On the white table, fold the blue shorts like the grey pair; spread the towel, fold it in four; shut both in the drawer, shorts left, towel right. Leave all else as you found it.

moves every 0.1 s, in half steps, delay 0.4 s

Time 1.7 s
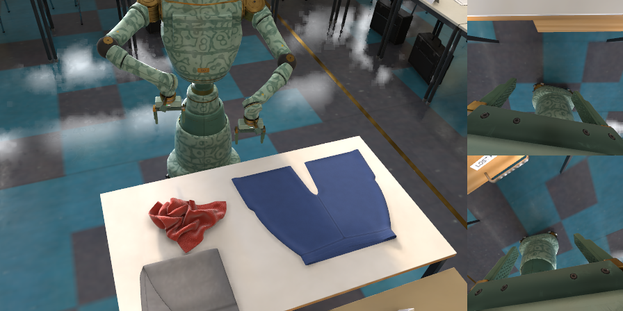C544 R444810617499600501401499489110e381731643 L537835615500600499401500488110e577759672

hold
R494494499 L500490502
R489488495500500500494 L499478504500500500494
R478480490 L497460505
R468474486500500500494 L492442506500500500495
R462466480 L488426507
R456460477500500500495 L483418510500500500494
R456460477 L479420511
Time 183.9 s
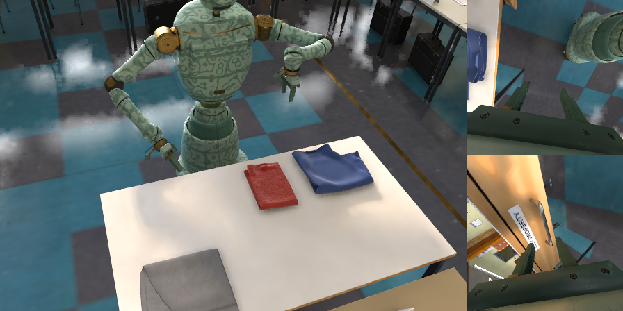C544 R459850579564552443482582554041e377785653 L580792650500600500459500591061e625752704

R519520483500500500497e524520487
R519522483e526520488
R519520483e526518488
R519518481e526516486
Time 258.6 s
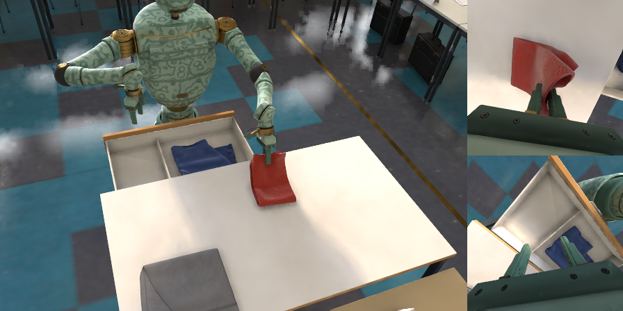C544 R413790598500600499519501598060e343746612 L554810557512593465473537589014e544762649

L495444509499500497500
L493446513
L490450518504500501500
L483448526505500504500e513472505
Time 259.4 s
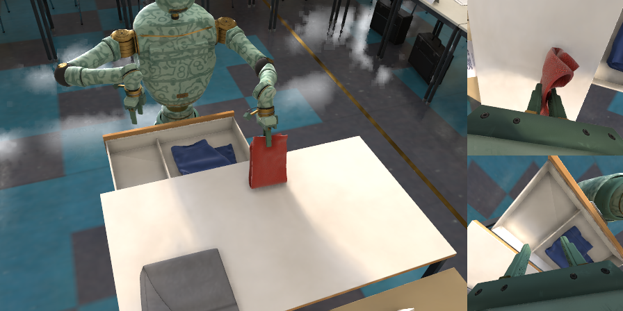C544 R413790598500600499519501598060e343746612 L552787561513592463473539588014e550755651

L461480539509500503500
L458490534
L458496530505498504500
L458500530505498504500
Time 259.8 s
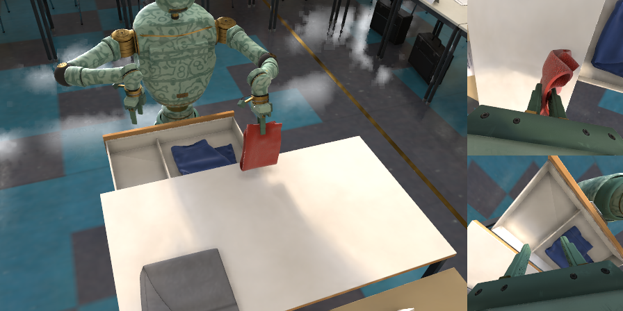C544 R413790598500600499519501598060e343746612 L545777569512594467472535589014e553750653

L456502529506500502500
L452502528506500502500
L450500527
L448500526506500502500
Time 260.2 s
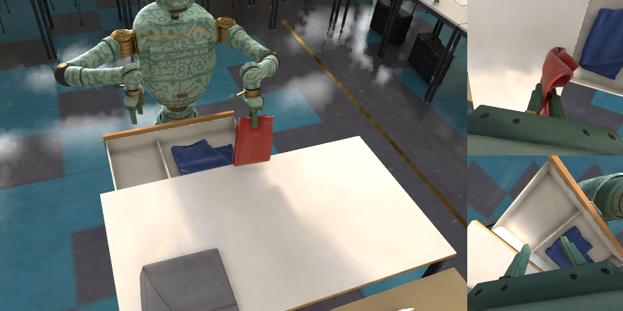C544 R413790598500600499519501598060e343746612 L536776576510595471471531590014e555748655

L446500526506500502500
L443500523
L441500522504498501500
L441500522506498502500
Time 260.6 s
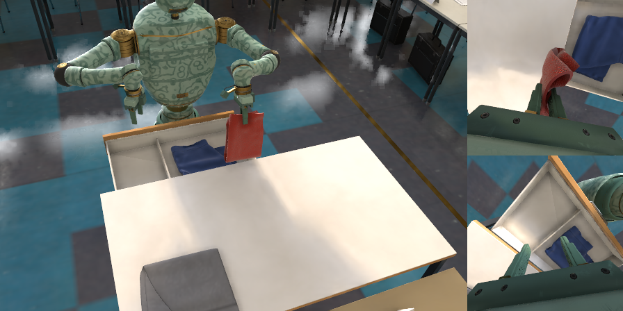C544 R413790598500600499519501598060e343746612 L526776581510596473470529591014e556747655

L439500523
L435502522503500503500
L436500518503500503500
L442500516504500501500
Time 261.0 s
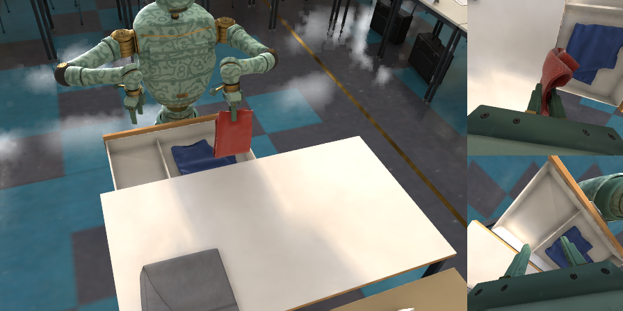C544 R413790598500600499519501598060e343746612 L514776586509597476469526592014e553745653

L451502513504500501500
L464502511
L478500507
L490498505502500501500
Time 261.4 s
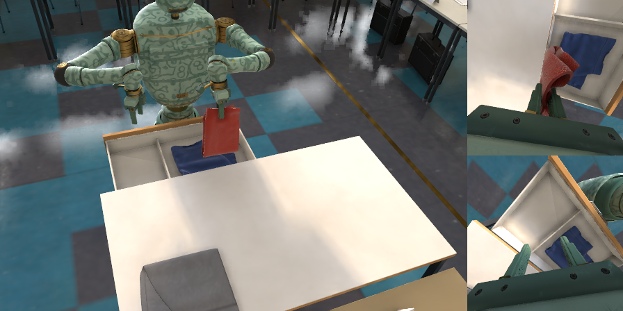C544 R413790598500600499519501598060e343746612 L501777590507597478469523592014e549742650

hold
hold
hold
hold
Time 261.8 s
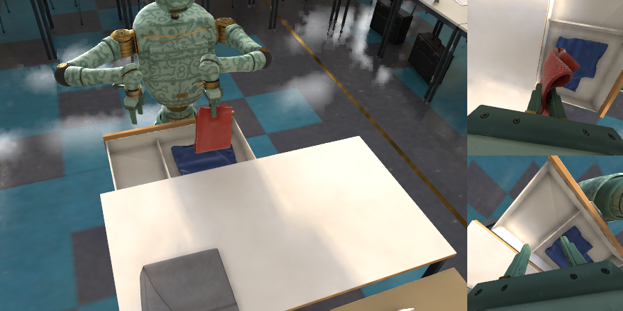C544 R413790598500600499519501598060e343746612 L495777591507598479469522592014e545740648

hold
B500498500
B500493500
B500485500
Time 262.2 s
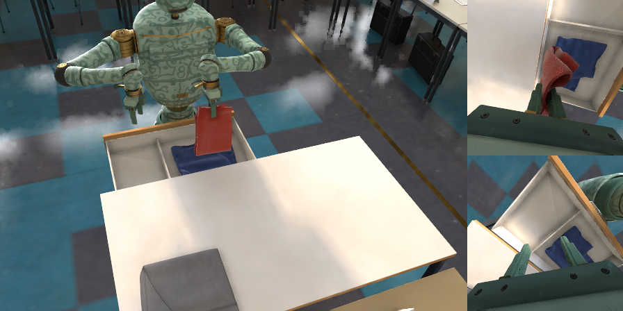C544 R413790598500600499519501598060e343746612 L494777591507598480469521593014e545740647

B500476500
B500468500
B501460500
B501454500
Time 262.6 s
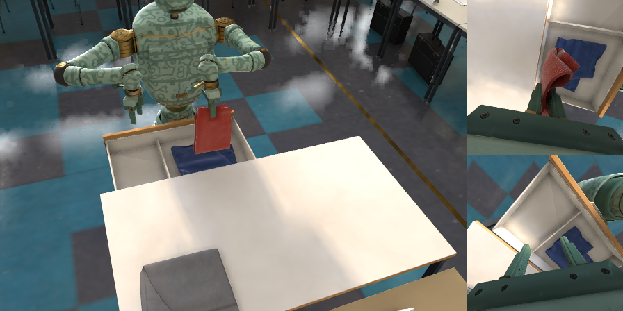C544 R411790597499600499519501598060e342746611 L493777591507598480469521593014e544740647

B501449500
B500445500
B500442500
B501441500
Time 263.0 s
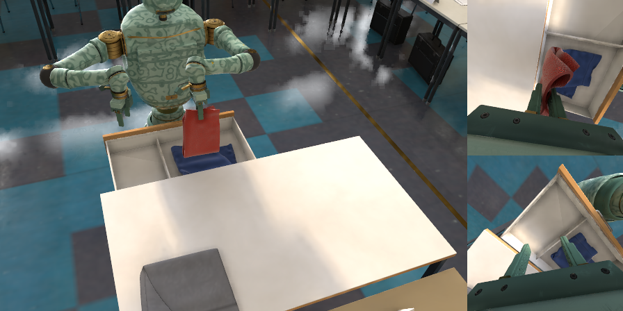C544 R398790592499600499519501598060e330746607 L479777586507598480469521593014e532740643

B501441500
L500500500 B501442500
B501445500
B500449500
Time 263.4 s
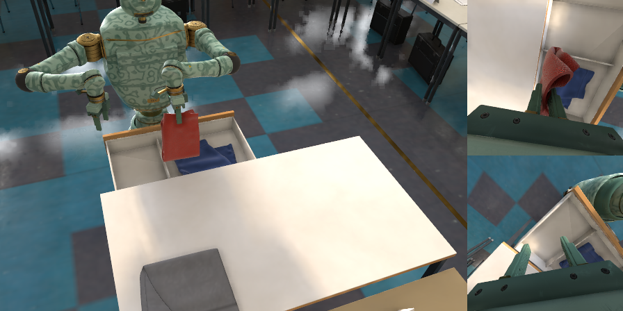C544 R375790584500600499519501598060e309746600 L457777578507598480469521593014e510740635

B500455500
B501461500
B501469500
B500477500
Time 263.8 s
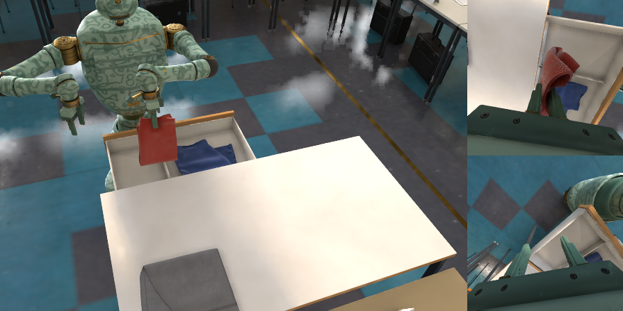C544 R353790576500600499519501598060e286746591 L434777570507598480469521593014e488740627

B500486500
R503496503500500500500
R504498501
hold
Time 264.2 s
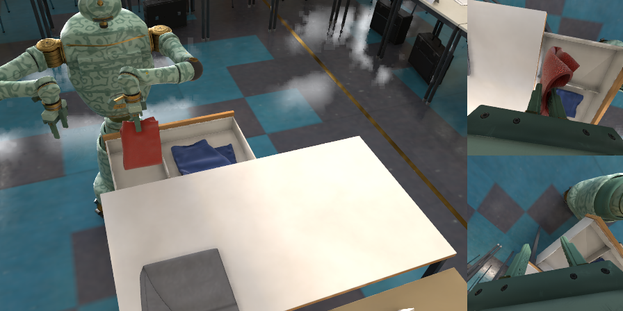C544 R339790571500600499519501598060e270746586 L420777565507598480469521593014e472740621

hold
hold
hold
hold
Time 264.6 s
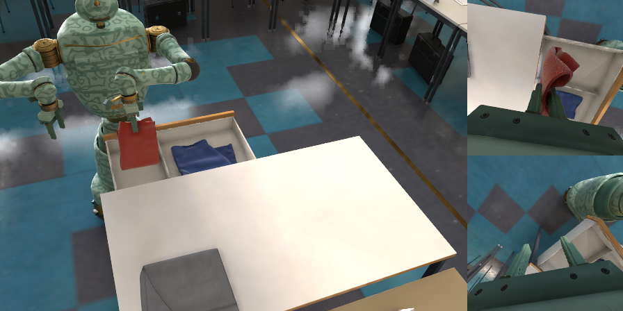C544 R337790570500600499519501598060e267746584 L418777564507598480469521593014e469740620

hold
hold
hold
hold
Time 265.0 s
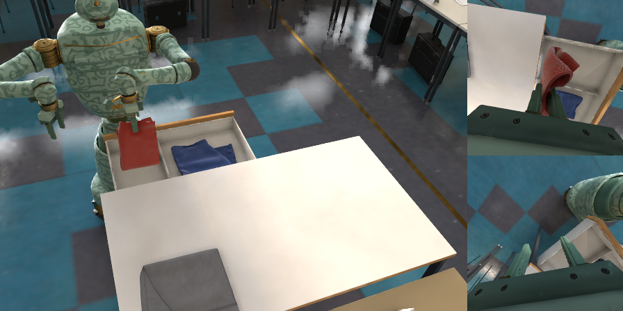C544 R337790570500600499519501598060e267746584 L418777564507598480469521593014e469740620

hold
hold
hold
hold
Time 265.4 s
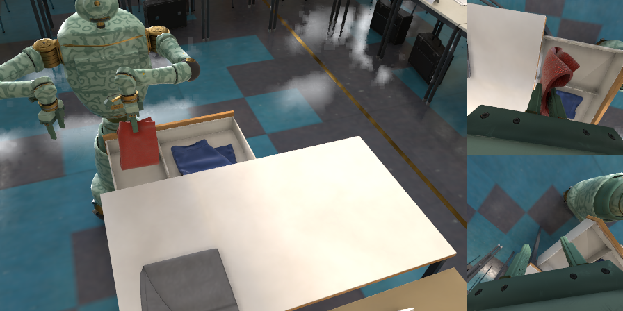C544 R337790570500600499519501598060e267746584 L418777564507598480469521593014e469740620

hold
L501506498
L502514494
L501524490498500499500
L502530488
L503538486
L503542484498500499500
L502546488
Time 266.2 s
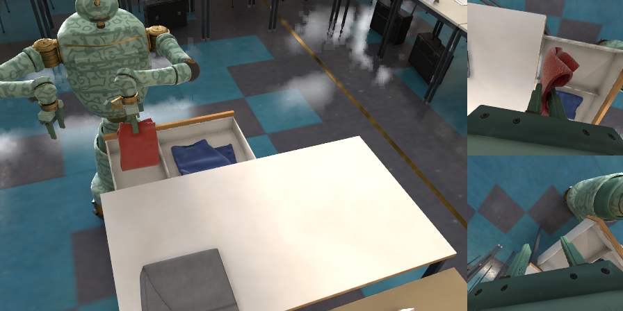C544 R337790570500600499519501598060e267746584 L418779564507598480469521593014e468741620

L501546492496500501500
L499548496
L501548498496500499500
L500548500
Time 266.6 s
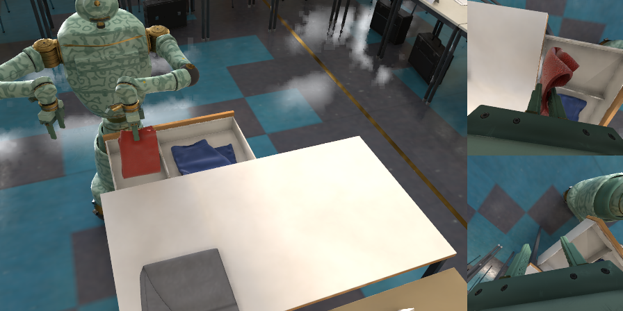C544 R337790570500600499519501598060e267746584 L419787560508598479469522592014e468747619

L499550502496500499500
L501550504
L501548504
L498546506498500499500e499540510
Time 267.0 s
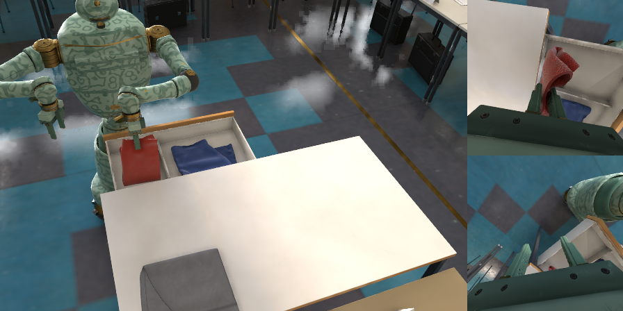C544 R337790570500600499519501598060e267746584 L419797559508597477469524592014e467755620

L498546506496500499500e498540512
L496544511
L493540519496500499500
L491538526
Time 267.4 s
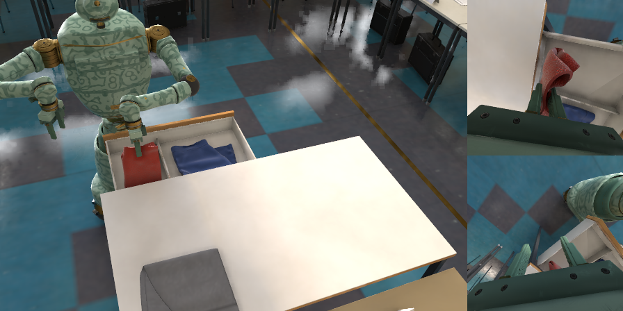C544 R337790570500600499519501598060e267746584 L419808559508597475469526591014e467762622

L489538532496500499500
L487538536
L487536536498500499500
L489536537498500499500
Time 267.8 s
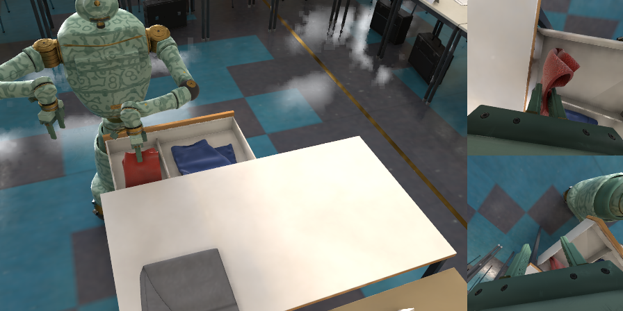C544 R337790570500600499519501598060e267746585 L418817561509596473469528591014e467769624

L488534534
L488534534
L488534534
L487534536
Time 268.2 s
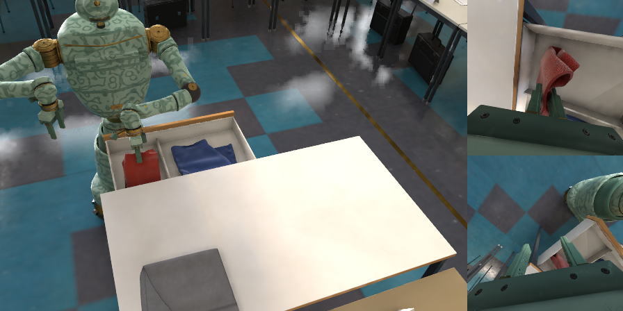C544 R337790570500600499519501598060e267746585 L416825568510595472469530590014e468774627

L487532536
L487532538
L489532538
L489532538
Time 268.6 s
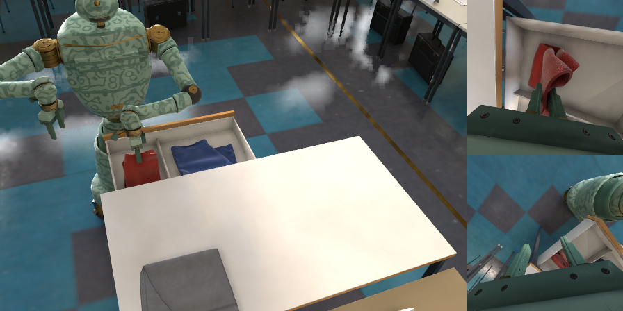C544 R337790570500600499519501598060e267746584 L414833575510595471469531590014e469779630

L487532536
L487532538
L487530538
L487530538
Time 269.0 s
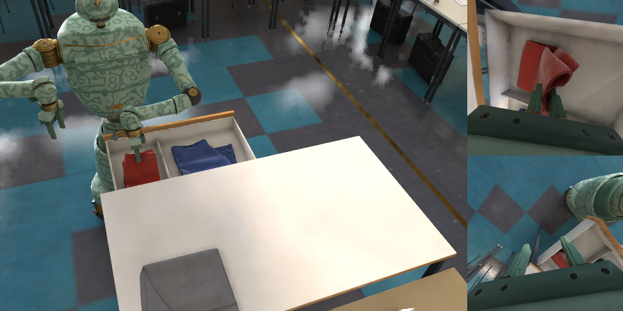C544 R337790570500600499519501598060e267746584 L411840583510595471469531590014e469784634

L487530538502500501500
L487530538504500501500
L487530538
L487526536501500503500
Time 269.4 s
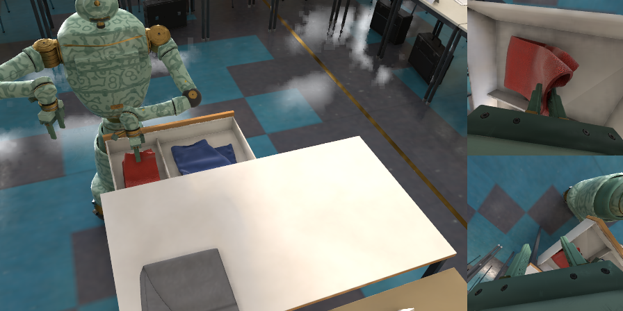C544 R337790570500600499519501598060e267746584 L408847590510595471469531590014e468788637

L489524532502500501500
L491518525502500501500
L494510517502500501500
L497504509
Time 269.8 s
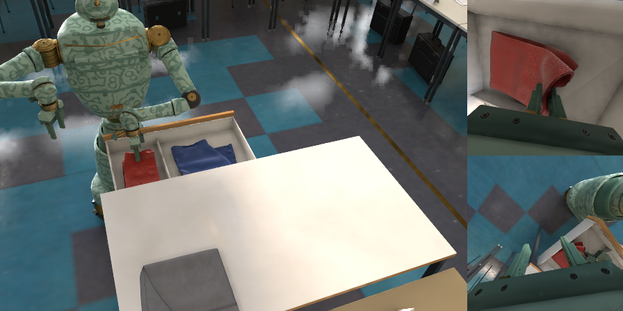C544 R337790570500600499519501598060e267746584 L406854598510596473469529591014e467793640

hold
L499500502
hold
L499500502500500500510
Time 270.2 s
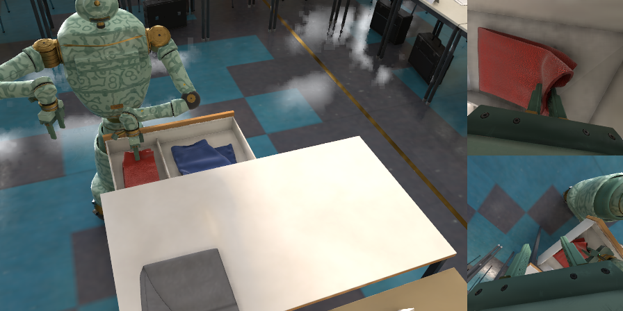C544 R337790570500600499519501598060e267746584 L404858603509596474469528591014e466795642

L500500500500500500503
L500498500500500500509
hold
hold
hold
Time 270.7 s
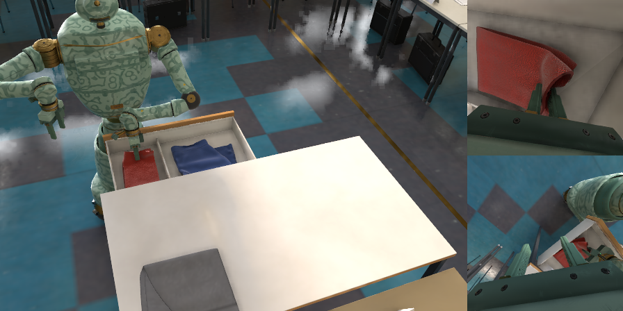C544 R337790570500600499519501598060e267746584 L404858604509596474469528591021e466796643

L499500502
L499502504504500501500
L497504508508500503503
L495502513513498505500
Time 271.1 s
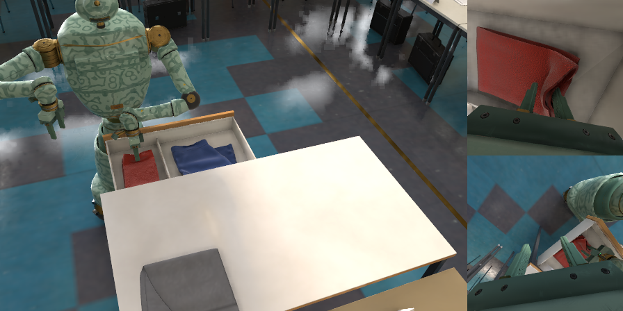C544 R337790570500600499519501598060e267746584 L404858604509596474469528591030e466796643

L493500521517500506503
L491498526521500507500
L489498532523500508500
L487498536525500509500
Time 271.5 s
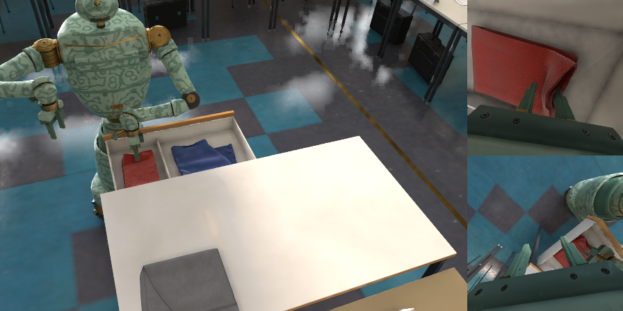C544 R337790570500600499519501598060e267746584 L403859605508597477468524592033e466796642

L489494538525500509500
L489490537525500509500
L488484534525500509503
L492476523517500506500
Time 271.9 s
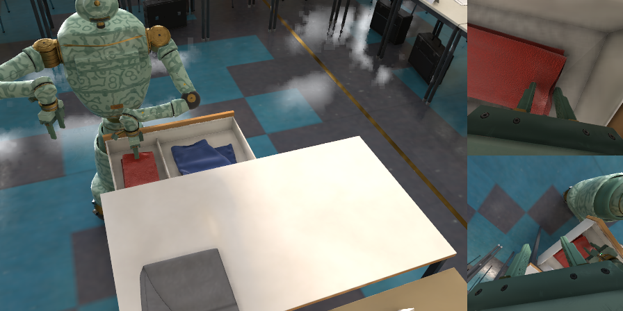C544 R337790570500600499519501598060e267746584 L401858611502600493467508594036e466795642

L499466510
L506452502499500497500
L509440499495500496500
L510434497494500498500
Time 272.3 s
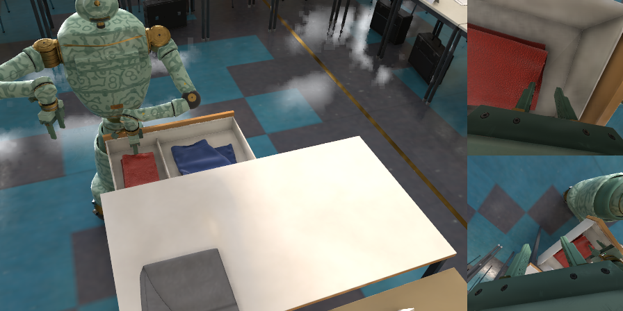C544 R337790570500600499519501598060e267746584 L399856618496599510468490594039e467794641

L512436496494500498500
L514446496492500497500
L516458497494500498500
L520464498495500496500
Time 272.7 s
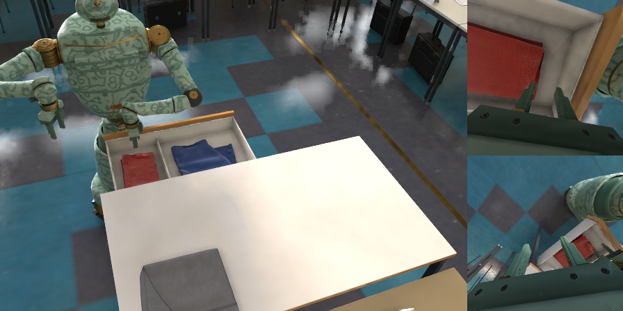C544 R337790570500600499519501598060e267746584 L400845618497600508467491594039e469789638

L523466500495500496500
L528468499494500498500e525480509
L534468499494500498500
L538470501494500498500
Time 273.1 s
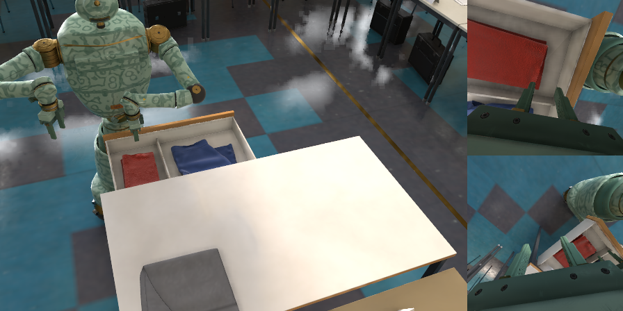C544 R337790570500600499519501598060e267746584 L403835617498600503467496594039e473781635

L540470501494500498497
L544472503494500498500
L551472501495500496500
L554476502495500496500
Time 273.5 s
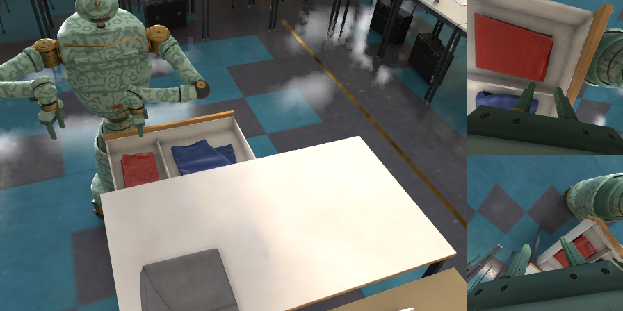C544 R337790570500600499519501598060e267746584 L409828617500600499467501595039e478776636

L557476501494500498500
L561478502494500498500
L564480504494500498500
L569484503494500498500e537486570
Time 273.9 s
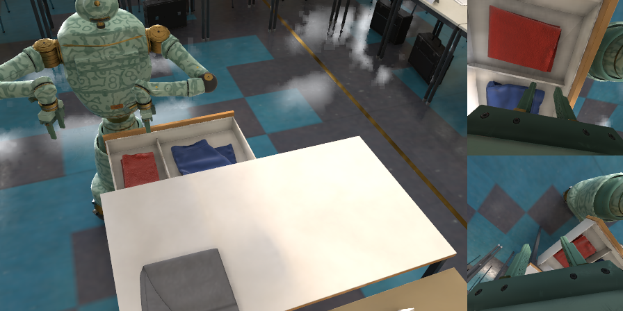C544 R337790570500600499519501598060e267746584 L419822617502600495467506594036e486770641

L573486504494500498500e535488576
L576488506494500498500
L577490504494500498500
L573492502495498496500
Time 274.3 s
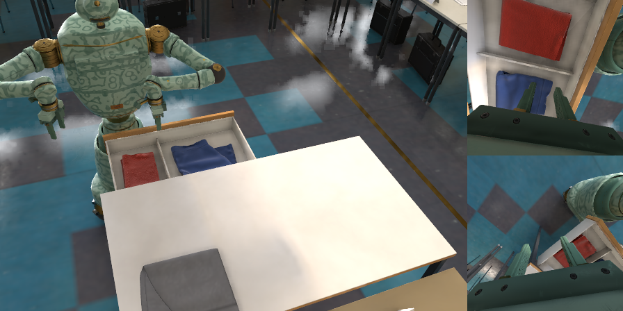C544 R337790570500600499519501598060e267746585 L432817618503599490468510594036e495765653

L564494504495498496500
L550496503496500499500
L535498502
L519500500498500499500
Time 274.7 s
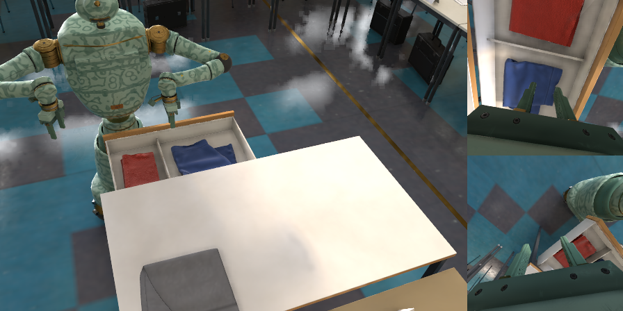C544 R337790570500600499519501598060e267746584 L449815618504599486468514594036e502762669

L506500500
hold
hold
L506500508498500499497
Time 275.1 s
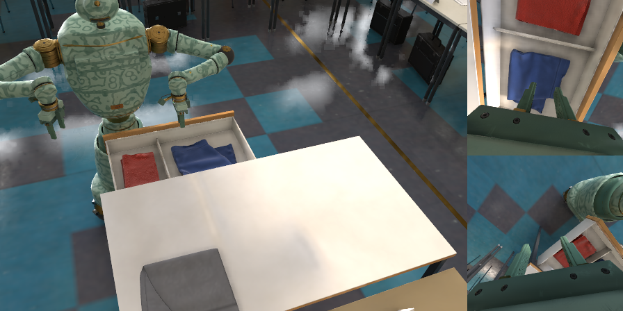C544 R337790570500600499519501598060e267746584 L458814619505599484468517593036e504758680

L513502517497500501495
L522506527494500504500
L530508534494500506496
L536510542492498506500
L536512549492498506497
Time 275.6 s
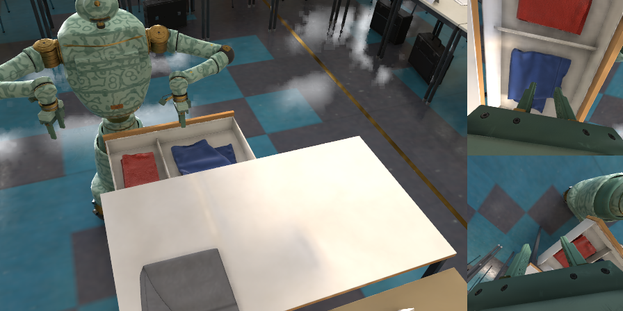C544 R337790570500600499519501598060e267746584 L459815619506598483468518593034e505758682

L535514552491498507500
L531514551491500507496
L527514550491500507500
L523516550491498507496
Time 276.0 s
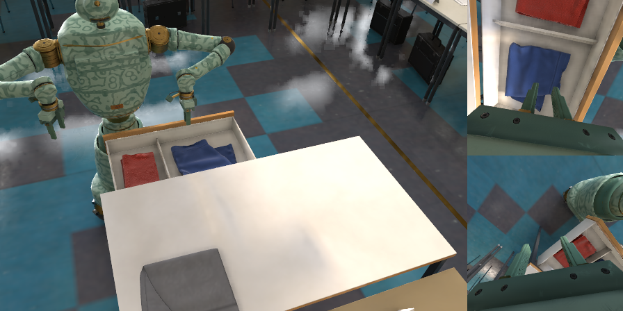C544 R337790570500600499519501598060e267746584 L465816626502598479467521592027e505752696

L520516552491498507500
L516516552491498507496
L510516550489498507500
L504516550490498505500
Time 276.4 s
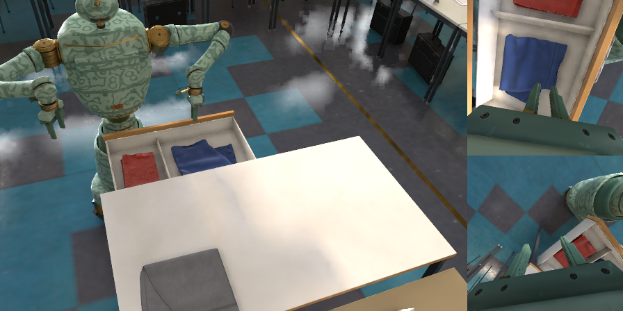C544 R337790570500600499519501598060e267746584 L472820636498596473465525591020e502741713

L499516551490500505500
L494516553490498505496e472476537
L490516558488496504500e466482541
L484516562488496504500e463484544
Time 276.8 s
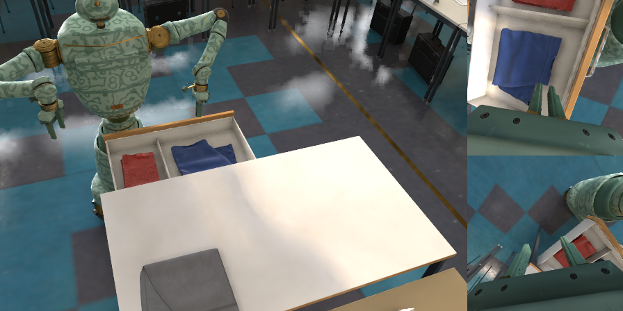C544 R337790570500600499519501598060e267746584 L475823647493594466463529588012e496732724

L482518564488498504500
L482516557489498502500
L487510536491498501500e478498520
L495504513497498501504e501492496
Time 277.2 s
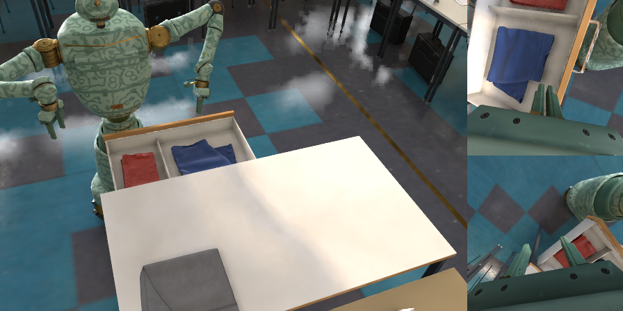C544 R337790570500600499519501598060e267746585 L475827658491591459461535585006e490726732

L499502502502500501504e515486480
Le515486480
L500500500500500500500e512488483
L499498502e510490484
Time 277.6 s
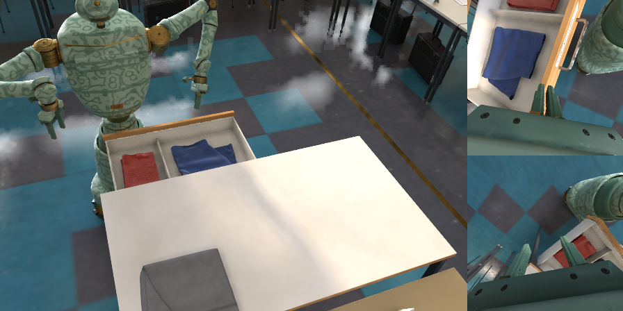C544 R337790570500600499519501598060e267746584 L471830670490587451459541581006e483724739

Le509492486
L500500500e509494486
L500500500500500500503e510494484
L500500500500500500503e510490484
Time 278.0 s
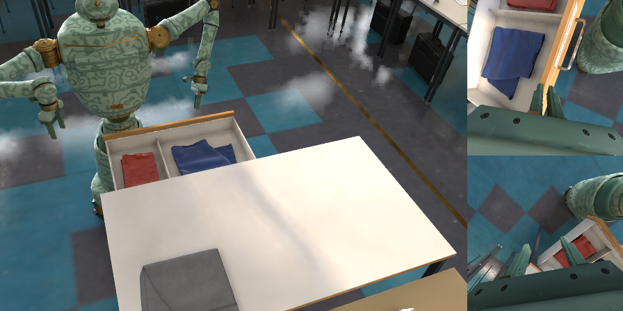C544 R337790570500600499519501598060e267746584 L471830670490587452459541582009e485722735

L500498500500500500494e508492484
Le508492484
Le508492484
L501500503e509494480
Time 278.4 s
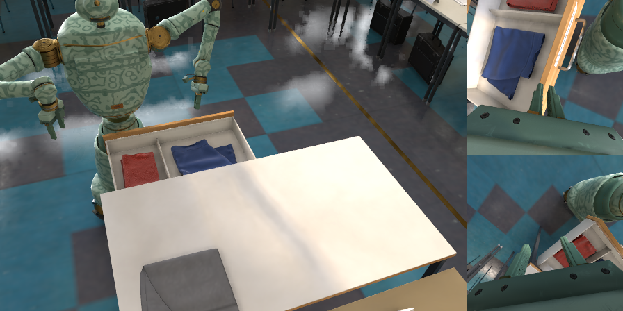C544 R337790570500600499519501598060e267746585 L471830670490587452459541582012e487721732

Le512492479
L500500500e512492477
Le514492473
Le513490469
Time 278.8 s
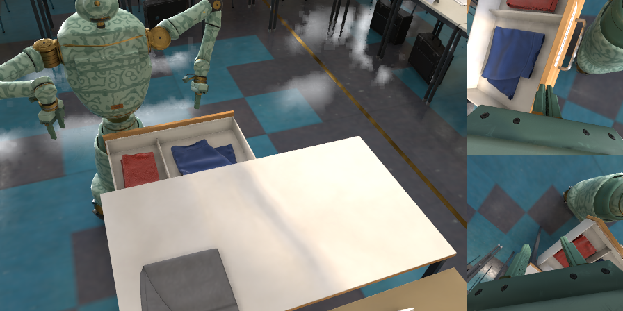C544 R337790570500600499519501598060e267746584 L471830670490587452459541582002e489719729

Le514490465
L501500503e516490461
L501500503501498498495e516492459
L496510511496498499500e515508476
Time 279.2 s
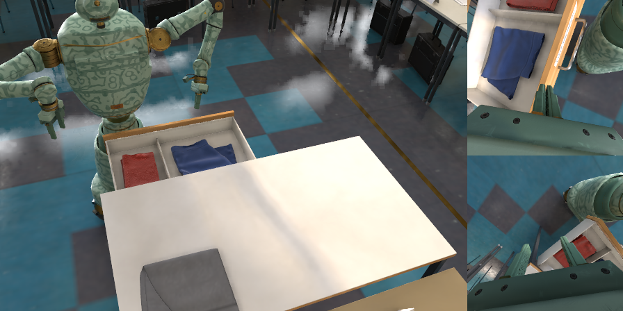C544 R337790570500600499519501598060e267746584 L471830670490587452459541582002e491717724

L492520523491498501500e511526500
L492534523490498503500
L493546513
L497556503
